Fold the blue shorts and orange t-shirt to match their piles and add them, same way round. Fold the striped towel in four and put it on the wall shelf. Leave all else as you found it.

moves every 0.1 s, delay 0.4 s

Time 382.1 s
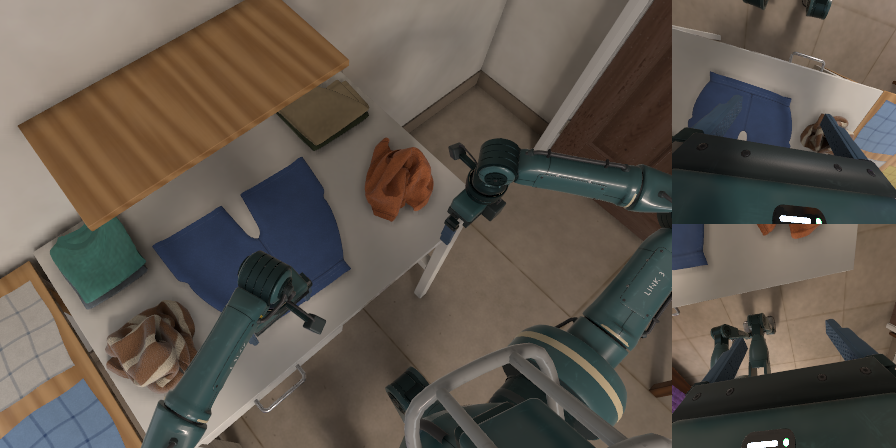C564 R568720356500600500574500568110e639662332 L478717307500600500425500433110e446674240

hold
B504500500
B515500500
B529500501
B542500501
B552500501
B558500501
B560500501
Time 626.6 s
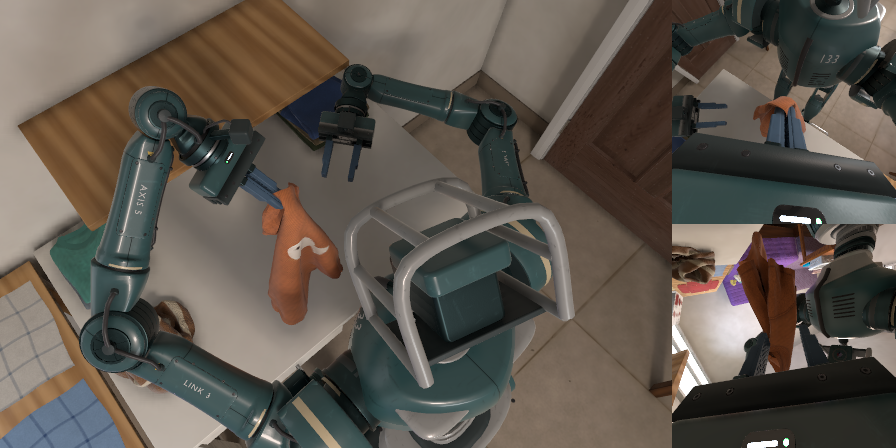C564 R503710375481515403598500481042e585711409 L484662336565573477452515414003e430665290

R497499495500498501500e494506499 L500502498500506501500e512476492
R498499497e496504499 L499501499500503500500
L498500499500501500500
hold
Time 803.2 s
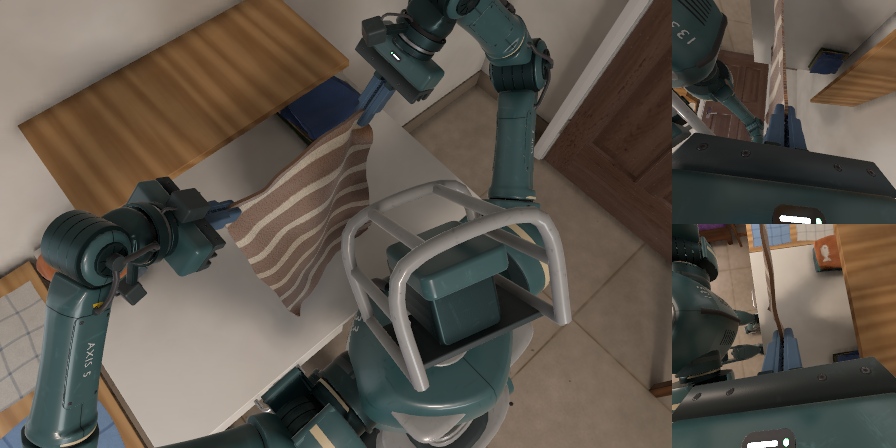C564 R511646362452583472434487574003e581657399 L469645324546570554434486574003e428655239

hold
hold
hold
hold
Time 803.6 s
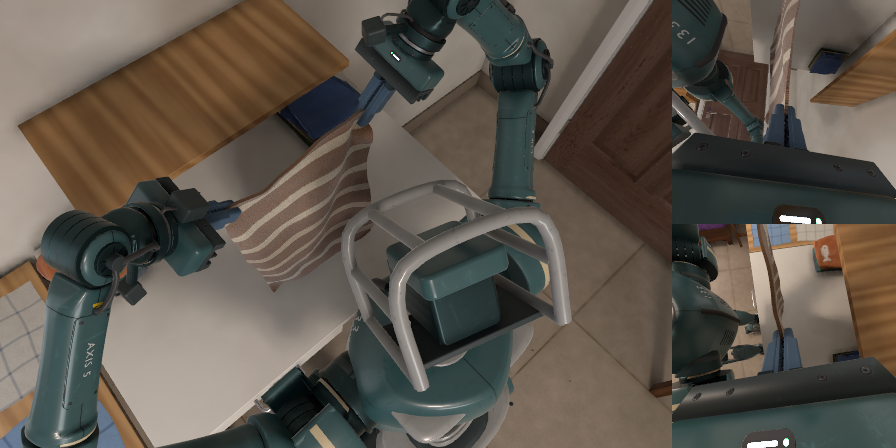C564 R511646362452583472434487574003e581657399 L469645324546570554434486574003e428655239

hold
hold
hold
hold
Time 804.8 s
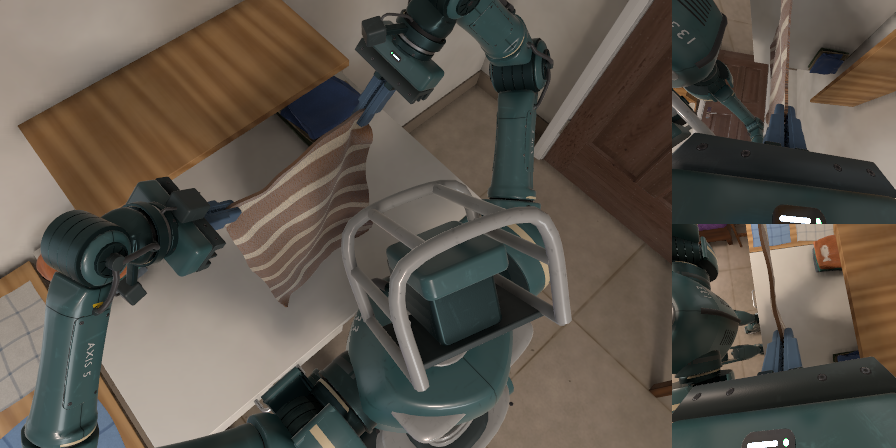C564 R511646362452583472434487574003e581657399 L469645324546570554434486574003e428655239

hold
hold
hold
hold
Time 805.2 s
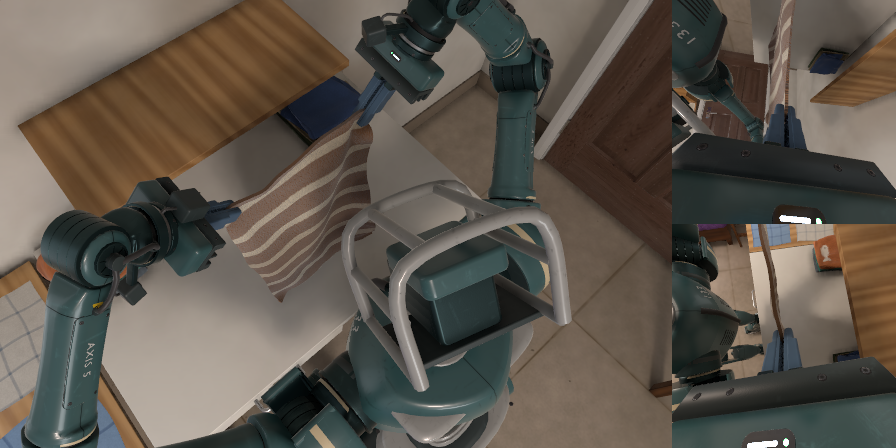C564 R511646362452583472434487574003e581657399 L469645324546570554434486574003e428655239

hold
hold
hold
hold
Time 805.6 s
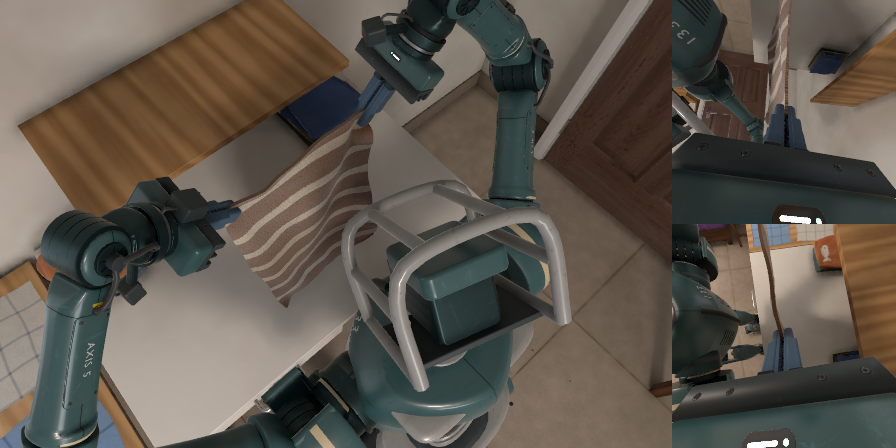C564 R511646362452583472434487574003e581657399 L469645324546570554434486574003e428655239

hold
hold
hold
hold
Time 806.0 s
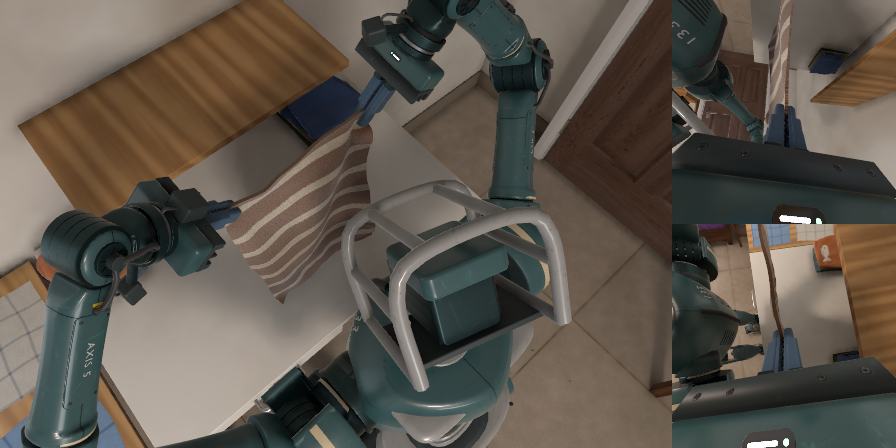C564 R511646362452583472434487574003e581657399 L469645324546570554434486574003e428655239

hold
hold
hold
hold
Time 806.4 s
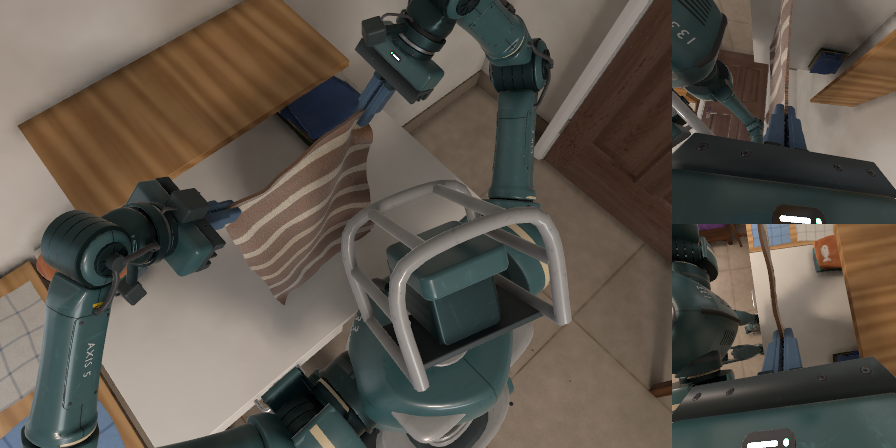C564 R511646362452583472434487574003e581657399 L469645324546570554434486574003e428655239

hold
hold
hold
hold
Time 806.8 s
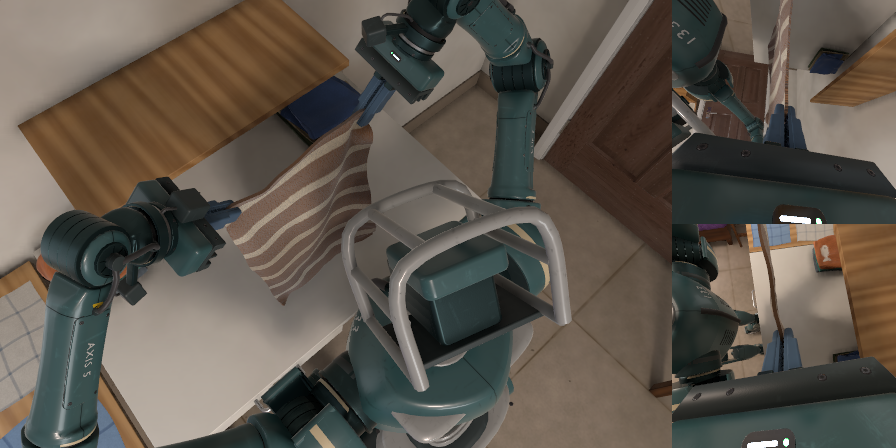C564 R511646362452583472434487574003e581657399 L469645324546570554434486574003e428655239

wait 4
R500496500e502495499 L500496500e500497499
R500489500e502488499 L500490500e500490499
R501482500e500481499 L501482499e500483500
R501476500e498478499 L500476499e501478501
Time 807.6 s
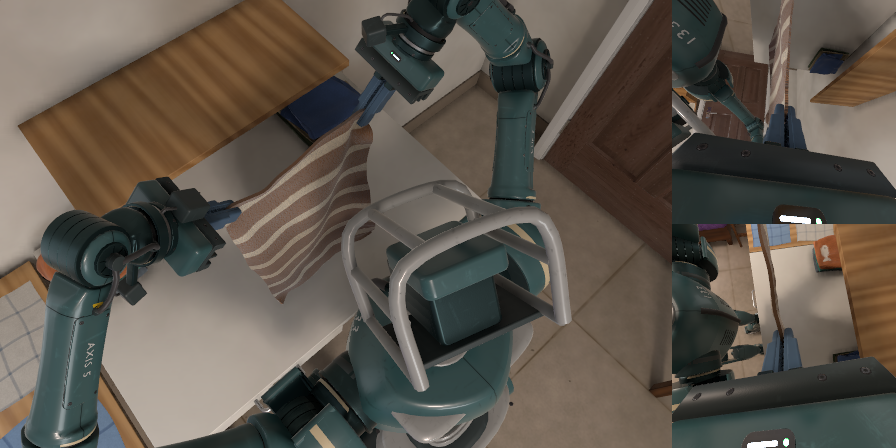C564 R511646362452583472434487574003e581657399 L469645324546570554434486574003e428655239

R500474500e497476498 L500475500e501477502
R500478500e499478499 L500478500e500479501
R500480500e500479500 L500479500e500480500
R500480500e499479500 L500479500e500480500
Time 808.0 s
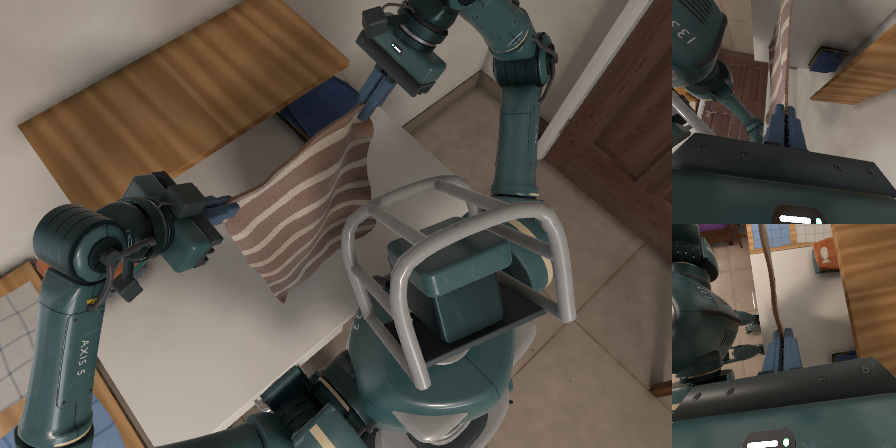C564 R511640362452583472434487574003e582649398 L469639324546570555434486574003e429649239

R500480500e499480500 L500480500e500480500
R500481500e500480500 L500481500e500481499
R500482500e500481500 L500482500e499481499
R500486500e502483502 L500486500e498484498
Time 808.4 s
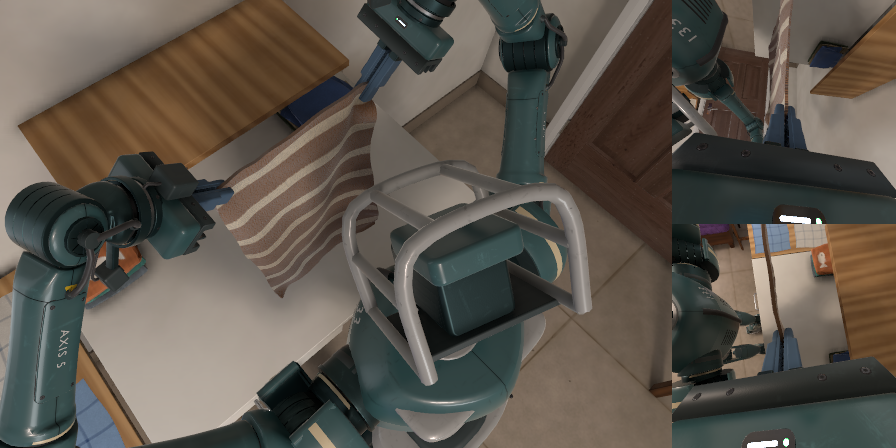C564 R511630362452583472434487574003e581640398 L469629324546570554434486574003e429639240

R500493500e502490502 Le498491498
hold
hold
L500499500
